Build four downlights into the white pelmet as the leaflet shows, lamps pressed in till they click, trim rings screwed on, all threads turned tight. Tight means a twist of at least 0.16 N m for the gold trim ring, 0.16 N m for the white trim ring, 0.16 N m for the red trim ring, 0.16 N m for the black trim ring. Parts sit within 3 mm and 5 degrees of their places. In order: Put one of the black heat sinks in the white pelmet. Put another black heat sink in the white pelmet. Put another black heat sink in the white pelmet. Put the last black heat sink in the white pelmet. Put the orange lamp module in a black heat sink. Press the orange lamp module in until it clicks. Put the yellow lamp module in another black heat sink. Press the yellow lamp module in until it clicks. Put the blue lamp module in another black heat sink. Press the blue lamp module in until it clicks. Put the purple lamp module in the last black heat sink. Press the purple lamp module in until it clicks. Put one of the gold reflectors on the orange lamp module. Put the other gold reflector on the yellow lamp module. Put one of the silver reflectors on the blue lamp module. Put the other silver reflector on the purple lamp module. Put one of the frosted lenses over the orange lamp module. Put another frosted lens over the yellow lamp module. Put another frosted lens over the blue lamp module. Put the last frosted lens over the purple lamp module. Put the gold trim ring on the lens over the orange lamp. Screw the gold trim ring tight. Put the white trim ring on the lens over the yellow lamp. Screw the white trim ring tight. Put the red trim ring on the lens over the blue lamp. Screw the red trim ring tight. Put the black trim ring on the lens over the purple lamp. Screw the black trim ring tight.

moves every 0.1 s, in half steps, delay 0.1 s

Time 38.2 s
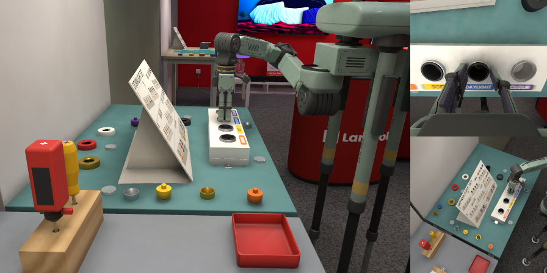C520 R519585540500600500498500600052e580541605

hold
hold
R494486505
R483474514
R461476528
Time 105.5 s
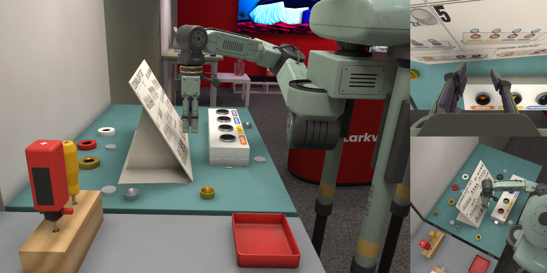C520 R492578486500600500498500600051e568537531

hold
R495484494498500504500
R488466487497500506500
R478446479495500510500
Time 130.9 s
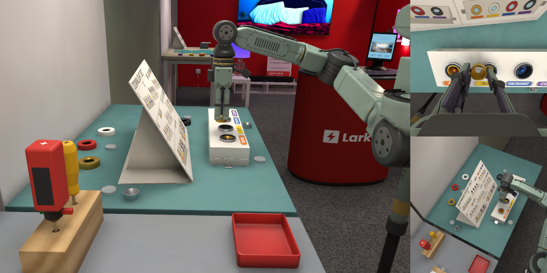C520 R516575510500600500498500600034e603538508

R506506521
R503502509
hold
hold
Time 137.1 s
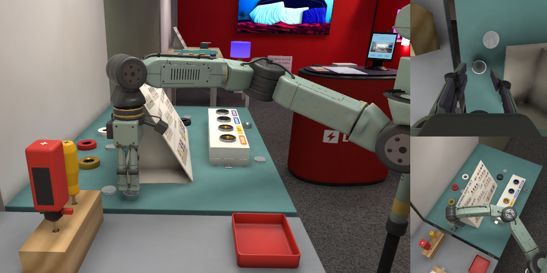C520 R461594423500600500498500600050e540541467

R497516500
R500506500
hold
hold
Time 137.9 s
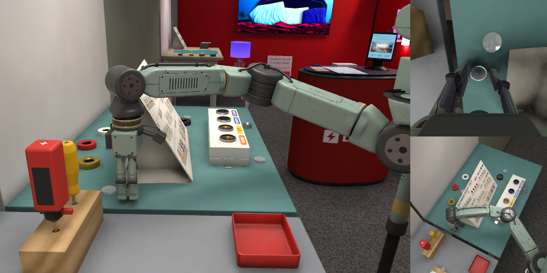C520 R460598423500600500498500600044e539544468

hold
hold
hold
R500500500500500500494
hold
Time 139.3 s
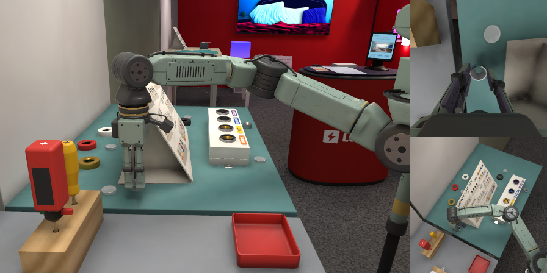C520 R466590422499600500498500600034e543538470

R596450512500500497500e560460550
R594454530e566466553
R586462551e573474558
R577468568
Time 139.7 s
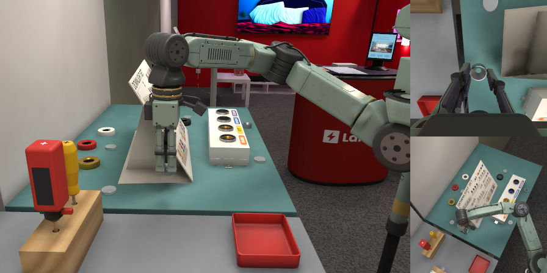C520 R482581423499600500498500600034e555531481

R563476583
R553482595
R540488602e570506546
R530492606e566506539
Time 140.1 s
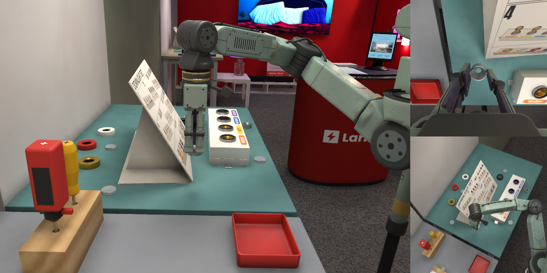C520 R498574440499600500498500600034e571530493

R526496607e561510533
R523498607e555516530
R520498607e551514526
R520498610e547512522
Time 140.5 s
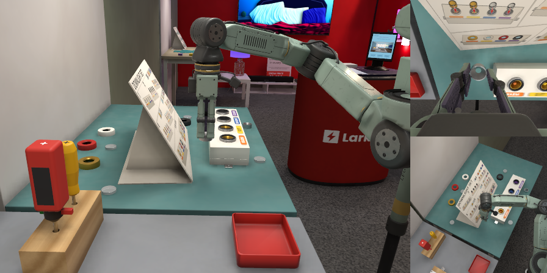C520 R504573462500600499498501600034e584532500

R521498611e545512519
R520498607e542512516
R521500608e538512514
R520502607e529512511
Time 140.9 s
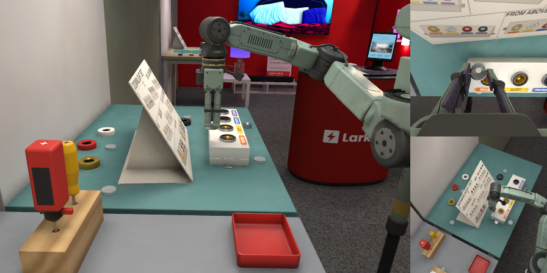C520 R508573485500600499498501600034e593535505

R517504607e525512509
R517506610e518512508
R517508607e514510506
R519510608e510510505
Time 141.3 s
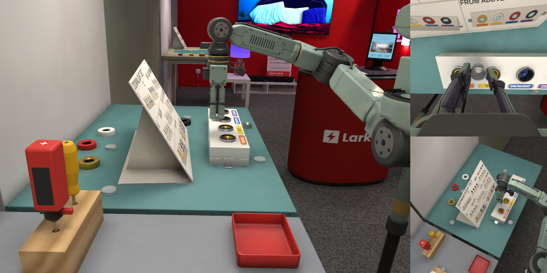C520 R512573507500600499498501600034e599537507

R516512608e503510503
R515514604e494510503
R512512590e490508501
R509508565e492504500
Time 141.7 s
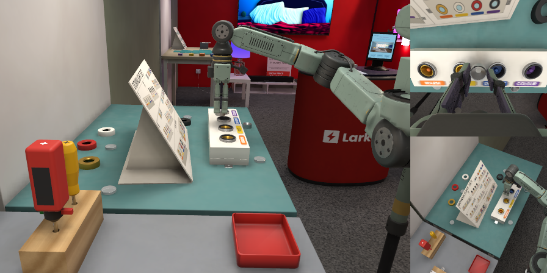C520 R516576530500600499498501600034e599540508

R504504540
R501502521
hold
R500500503
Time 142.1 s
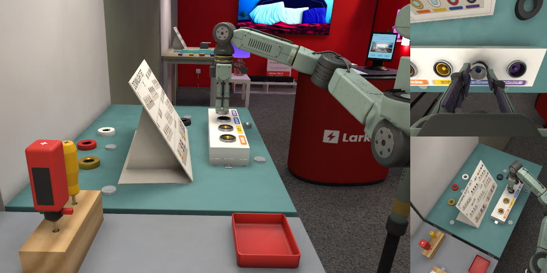C520 R517577540500600500498500600034e597540508

hold
hold
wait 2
R506510500
R511518500
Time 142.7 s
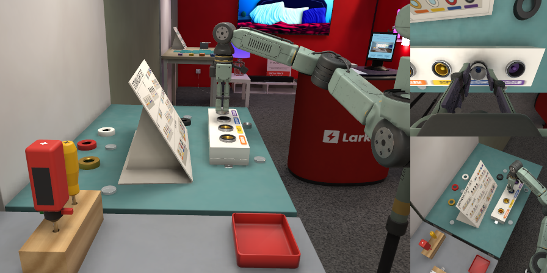C520 R517577540500600500498500600034e597540508

R511524500
R508522500
R503522500
R501518501
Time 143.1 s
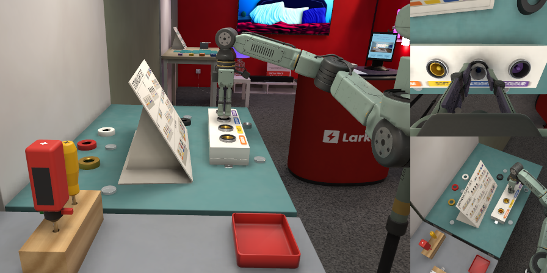C520 R519582540500600500498500600034e600543509

R500514500
R500510500
R500506500
hold
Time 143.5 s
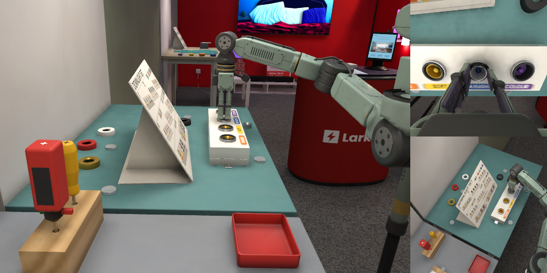C520 R519584540500600500498500600034e601545509

hold
R500500500
R500500500500500500510
hold
hold
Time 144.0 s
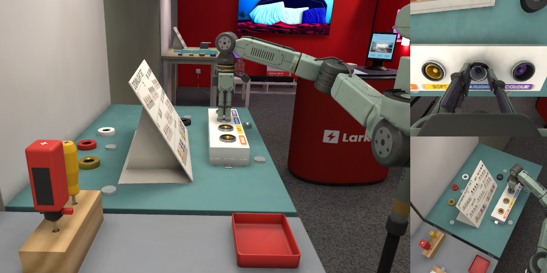C520 R519585540500600500498500600036e601545509

hold
hold
hold
R503486503
R508474509
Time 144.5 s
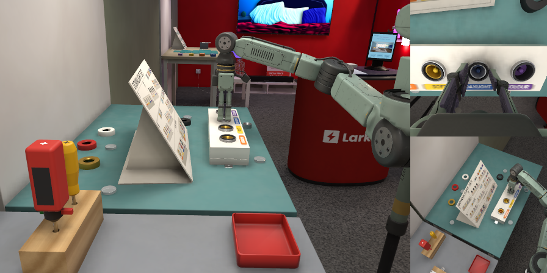C520 R519585540500600500498500600044e601545509

R523474522500500500503e513482496
R540486537500500500505
R552496550
R559504557500500500507
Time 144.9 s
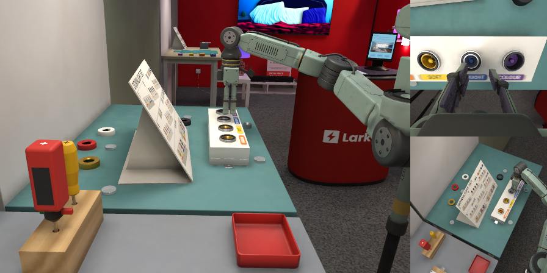C520 R525580546500600500498500600044e603542509

R561516560
R559526557
R548530546e528512504
R536528532e520508504
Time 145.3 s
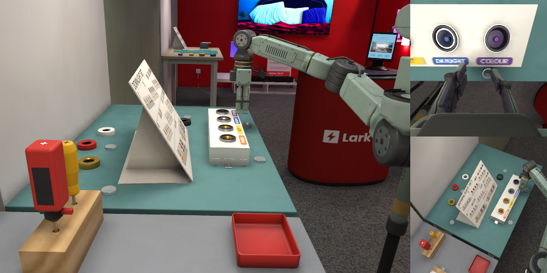C520 R537584558500600500498500600051e610545510

R521518519
R511512512
hold
hold
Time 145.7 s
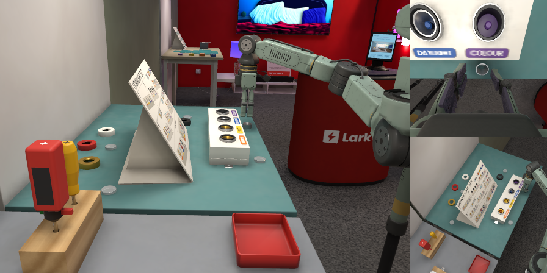C520 R541587562500600500498500600051e613546511

hold
R500500500
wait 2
R507518505
R512538510
R514550512
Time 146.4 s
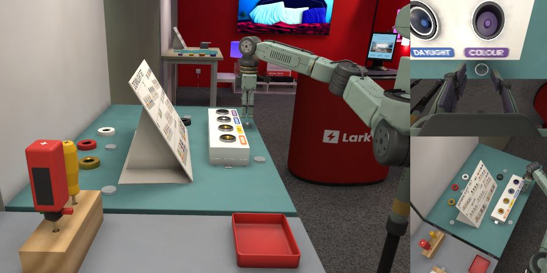C520 R542590562500600500498500600051e613547511

R510544510
R505532506
R503516503
R500506500
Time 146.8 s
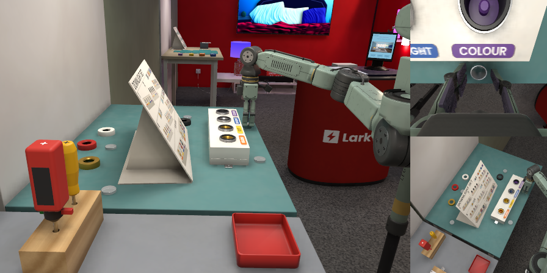C520 R543598564500600500498500600051e615552512

hold
R499500499500498500479
R500500500
hold
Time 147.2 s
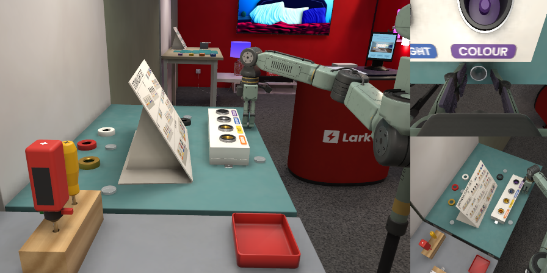C520 R543598564500600500497500600048e615553512

hold
hold
hold
hold
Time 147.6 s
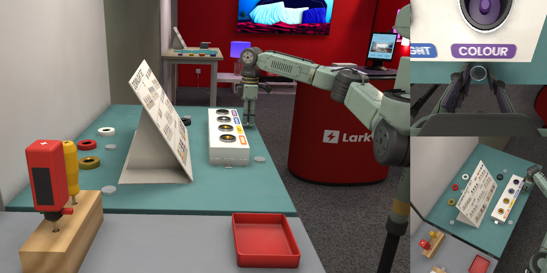C520 R543598564500600500497500600034e615553512

R500500500500500500494
hold
hold
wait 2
R499482499e502486496
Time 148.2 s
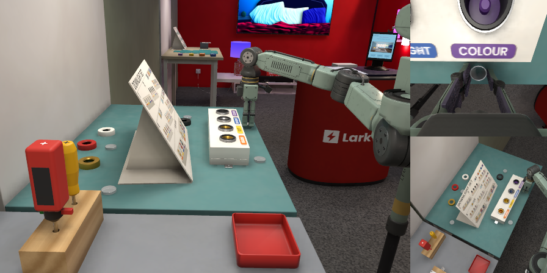C520 R543598564500600500497500600034e615553512

R499462499e497474494
R499436496e489462494
R496424493
R495420491
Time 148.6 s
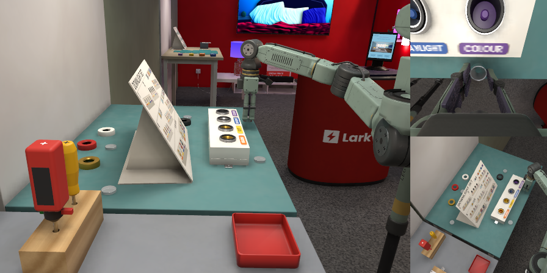C520 R543589563500600500497500600034e615548511

R495428491
R497450494
R497468497
R499488499
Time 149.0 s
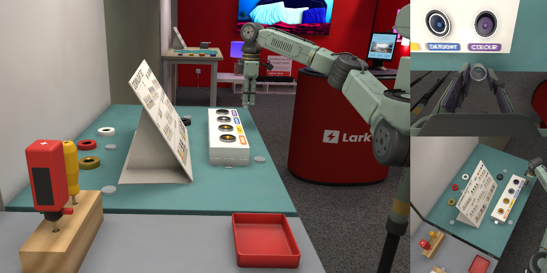C520 R542576562500600500497500600034e611542509

hold
R500500500
hold
B501499500
B501496500
B500489500
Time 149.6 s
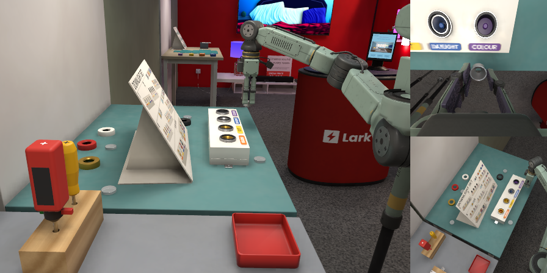C520 R542575562500600500497500600034e610541509

B499480500
B500472500
B500466500
B500462500
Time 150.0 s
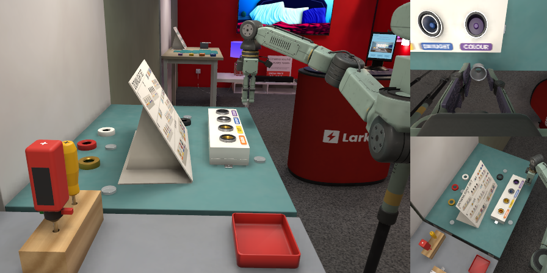C520 R542575569500600500497500600034e610541516

B500461499
B500459499
B500461500
B500465500
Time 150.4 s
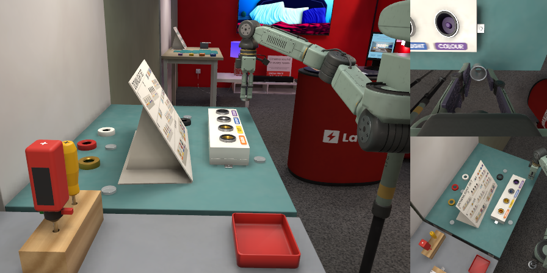C520 R542575585500600500497500600034e610541533

B500470500
B500477500
B500484500
hold
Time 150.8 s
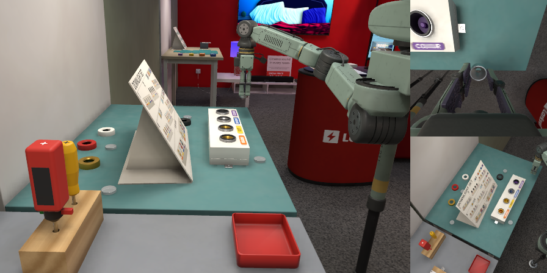C520 R542575599500600500497500600034e610541546

hold
hold
hold
hold
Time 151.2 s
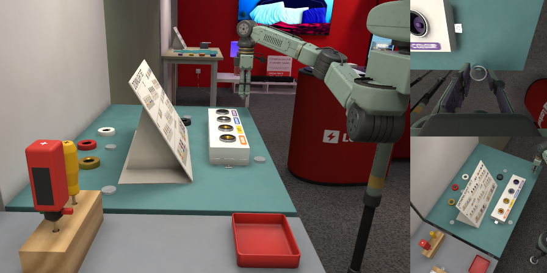C520 R542575600500600500497500600034e610541547

hold
hold
R489500485
R476500471
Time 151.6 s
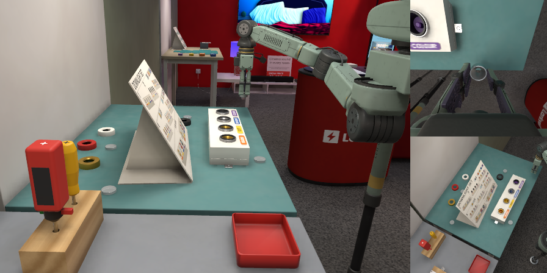C520 R542575600500600500497500600034e610541547

R462500453
R454500442
R445500429e489496497
R438502418e479496498
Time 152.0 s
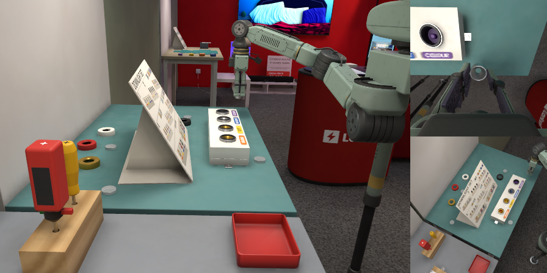C520 R535575591500600500497500600034e609541547

R435504410e476498498
R438508413e473502498
R449508427e476502498
R462506445e479502498
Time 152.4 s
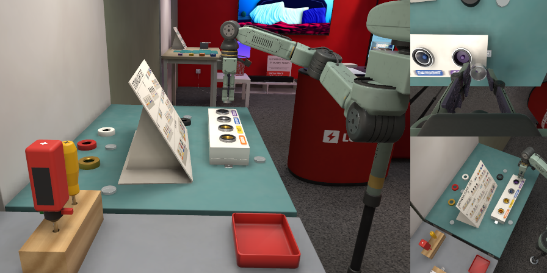C520 R522576574500600501497499600034e604541547

R477504464
R488502481
hold
hold
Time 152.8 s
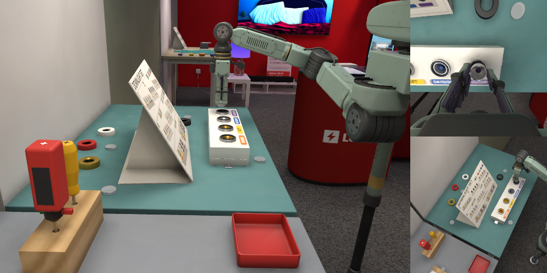C520 R516577565500600500497500600034e601541546

R500500500
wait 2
R506508500
R511518500
R513524502
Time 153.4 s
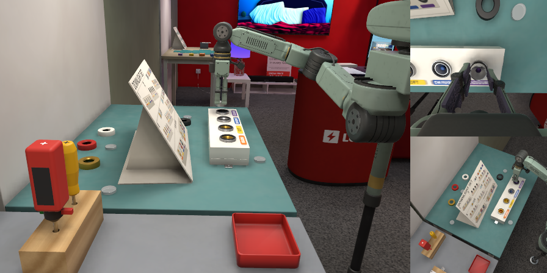C520 R516577565500600500497500600034e601541547

R510522502
R506520500
R503518500
R500516500
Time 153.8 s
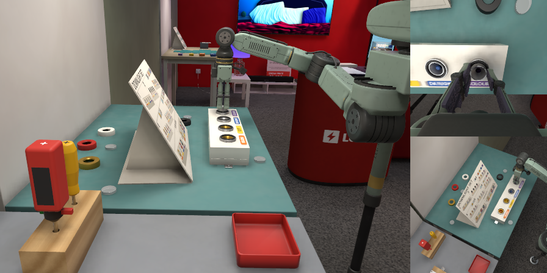C520 R519582565500600500497500600034e604544548

R500512500
hold
hold
hold
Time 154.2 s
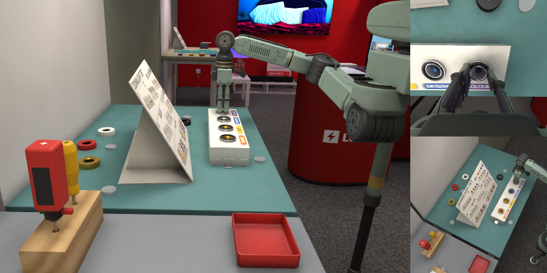C520 R519585565500600500497500600034e605546548

R500500500500502500510
hold
R500500500500500500500
hold
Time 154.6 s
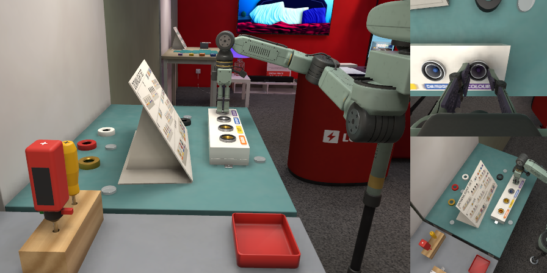C520 R519585565500600500498500600041e605546548

hold
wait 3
R503488492e503486497
R506476480e512476495
R514472457e523462492
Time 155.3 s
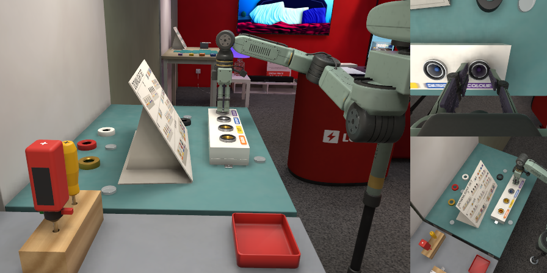C520 R519583564500600500498500600044e605545548

R522480436500500500503e536462491
R529486416e540472493
R532486405500500500503e538480494
R533488401e534484496
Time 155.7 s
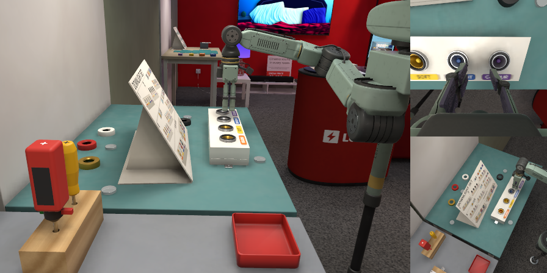C520 R524579550500600501498499600048e611538546

R536490401e531486496
R539496401e528490495
R539500401e526492495
R539506401497500500503e520492495
